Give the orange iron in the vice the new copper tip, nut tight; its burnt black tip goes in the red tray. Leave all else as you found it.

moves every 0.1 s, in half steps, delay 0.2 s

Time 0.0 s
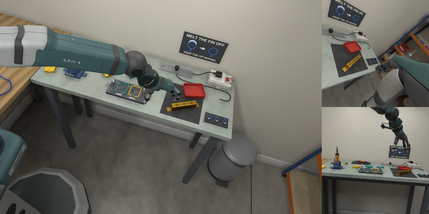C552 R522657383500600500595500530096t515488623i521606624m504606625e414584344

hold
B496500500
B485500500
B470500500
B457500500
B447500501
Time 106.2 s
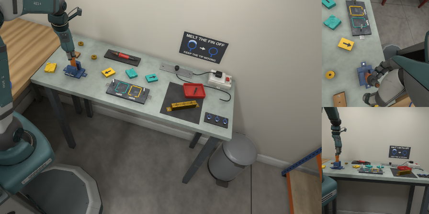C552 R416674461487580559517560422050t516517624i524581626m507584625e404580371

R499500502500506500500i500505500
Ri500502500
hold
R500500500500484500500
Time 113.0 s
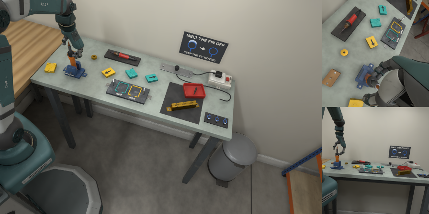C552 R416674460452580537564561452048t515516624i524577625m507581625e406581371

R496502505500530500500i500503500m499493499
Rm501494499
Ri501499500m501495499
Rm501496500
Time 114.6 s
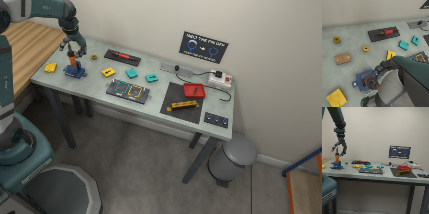C552 R416679459449585486573552544052t515513625i524580626m507579626e407581372

R493502502521402468500t500503500i499498500m500497500
R490502500519404464500t500504499m500497499
R487500498519406462500t501508499i499497499m500497499
R488498496518406456500t501508499i500495499m500496499
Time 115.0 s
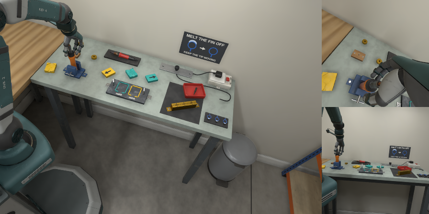C552 R417680460484595474532529590040t515518625i524573625m506574625e405580368

R489500494517412455500t500503500i500498500m500499500
R489502494513424460500t500497501i501502501m500501501
R492500497508444469500t499496501
R496500499505472484500
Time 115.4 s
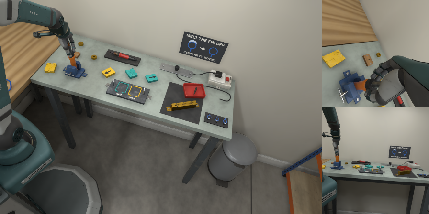C552 R416680459527596490476516596030t516525624i523570625m506571624e403577363

R498500499501492496500
hold
hold
Rt500511500i500488500m500489500
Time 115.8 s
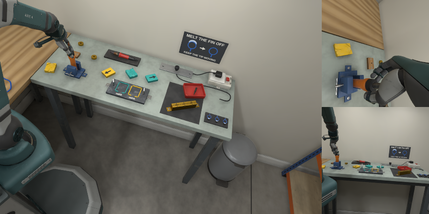C552 R416680459538593499460517590035t515522625i524572626m506572625e403577362

Rt501513497i499493498m500494498
Rt500504500i500496500m500497500
Rt501508498i499493498m500497499
Rt503530489i498482495m499485495
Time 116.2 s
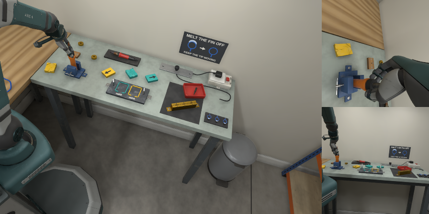C552 R416680459538593499460517590024t515527624i524567626m506566625e403577362

Rt507548474i496472489m499476488
R502500501499506504500t509554466i495469486m499474486
R502498501495522514500t509554465m498474486
R504498501492536521500i491474488
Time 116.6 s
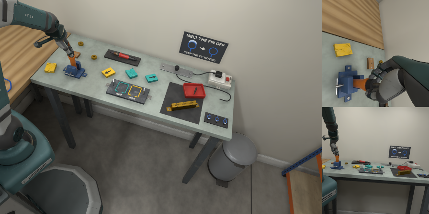C552 R416680460537593499461517591019t515528624i528561625m508564625e403577362

R511498506492548527500t511552468i494475488m499475486
R512498504493558530500t512548472i495477490m500477488
R513498502494560531500t512544477i494482492m500479490
R513498500498562529500t513538483i494486495m497482493
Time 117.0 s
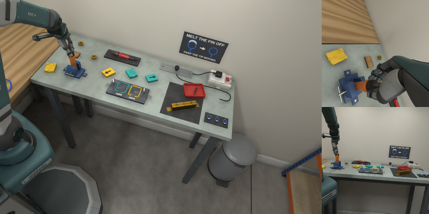C552 R416680459517598486489516598018t509529624i527559624m508564624e403578364

R514500498501562528500t516533487i496489496m495484494
R515500496504562528500t517530489i497490497m497485495
R516502495507562528500t511528490i498491497
R516502492510558527500t504530487i498490496m500482492
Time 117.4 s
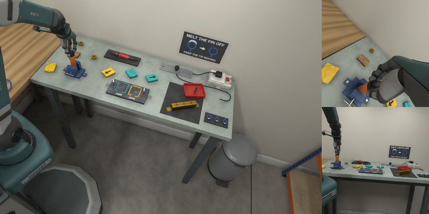C552 R415680460489598486527516595017t518530624i523559625m506566625e404578364

R517502488509550524500t494522489i498489495m500479490
R514504485507536518500t493514493i498489495m499484493
R511502486503520510500t493517491i498488494m498482492
R509502484t493518490
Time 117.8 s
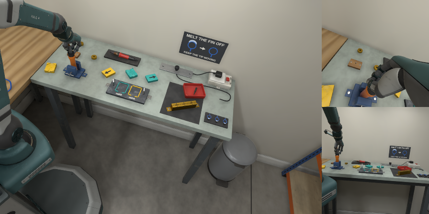C552 R416679461471596501555516582000t527547618i523555623m508563624e405577362

R508502486t493517491i498489495m499483493
Rt492516492i498490496m498484494
Rt495509496i499494498m498491497
Rt498502500i500499500m499500500
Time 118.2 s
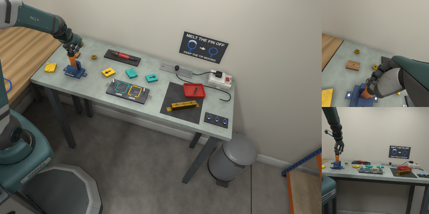C552 R416680461471596503557515581000t529546619i523556623m508562624e405577361

Rt498499500i500501500m501503500
Rt496498500i499502499m501505500
R491502496t490492502i499506499m501510500
R488504499t486486504i499509500m500507501
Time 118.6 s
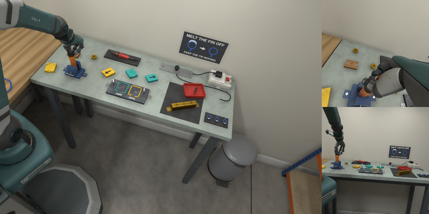C552 R419679459470595503558516580010t537539619i525562625m508565624e405577361

R490504497t483480505i499510500m499504501
Rt478479504i500506501m499501501
R493508500t477482501
R497502500500498500500t490495500
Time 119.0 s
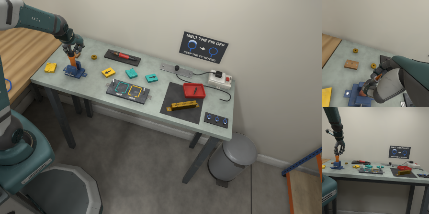C552 R417680459469595502558517579035t520522624i523572625m507572625e405577361

Rt501503500
Rt506506501
hold
R503498500500500500500
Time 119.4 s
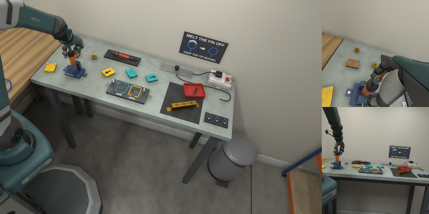C552 R417680459469595502558517580038t513519624i524572625m507572626e405577361

Rt501501500
R502500501498492496500t501503500i500498500m500498500
R498500503492474487500t501502500i500499500m500499500
R494500505487454478500
